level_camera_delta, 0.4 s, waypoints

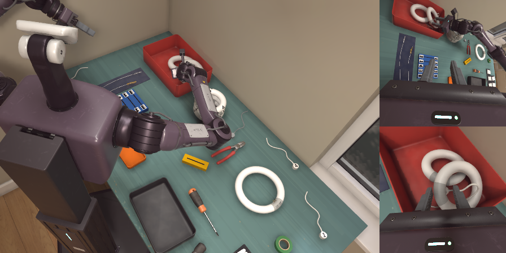R 53 1048 1084, -2 68 73, 97 -16 18, 43. L -319 756 963, 75 66 4, 47 -49 -73, 33. Base. Camera 1134, 7 81 58, 100 -8 0

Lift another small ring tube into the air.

R500399497 L500500500 B500500500
